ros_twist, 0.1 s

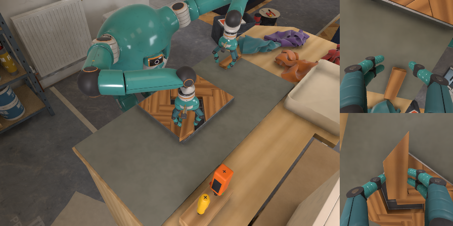R 525 -174 87, 8 6 -100, -80 -60 -10, 44, tips 0 -31 145, 12 30 147, -12 30 146. L 391 248 88, 0 -1 -100, -97 -25 0, 53, tips 0 35 146, 12 -34 147, -12 -34 147. Base. Camera 898 -661 841, -46 47 -76, 71 71 1

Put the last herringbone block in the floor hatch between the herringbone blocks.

right_twist: {linear: {x: -0.137, y: 0.101, z: -0.003}, angular: {x: 0.08, y: -0.05, z: 0.34}}
right_gripper: {position: 0.029}
right_thumb: {thumb_x: 0.000, thumb_y: 0.000, thumb_z: 0.000}
right_index: {index_x: 0.000, index_y: 0.000, index_z: 0.000}
right_middle: {middle_x: 0.000, middle_y: 0.000, middle_z: 0.000}
left_twist: {linear: {x: -0.056, y: 0.232, z: -0.005}, angular: {x: -0.01, y: 0.03, z: -0.43}}
left_gripper: {position: 0.053}
left_thumb: {thumb_x: 0.000, thumb_y: 0.000, thumb_z: 0.000}
left_index: {index_x: 0.000, index_y: 0.000, index_z: 0.000}
left_middle: {middle_x: 0.000, middle_y: 0.000, middle_z: 0.000}
cmd_vel: {linear: {x: 0.000, y: 0.000}, angular: {z: 0.00}}
